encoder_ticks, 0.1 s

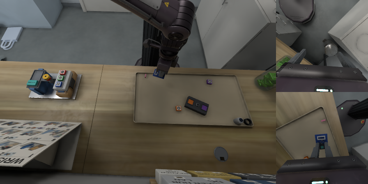R joints 75 88 -108 132 -64 -22 97, 266 -319 855, 0 0 -100, -54 84 0, 17. L joints -30 116 11 108 -63 15 121, 410 422 975, 0 0 -100, 0 100 0, 110. Torso joints 769. Base. Camera 459 -612 1353, -33 26 -91, 61 79 0
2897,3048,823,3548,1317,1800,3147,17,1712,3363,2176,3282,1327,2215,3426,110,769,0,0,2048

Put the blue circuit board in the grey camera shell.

2874,3187,820,3559,1359,1814,3110,0,1710,3364,2177,3282,1328,2215,3427,110,769,0,0,2048
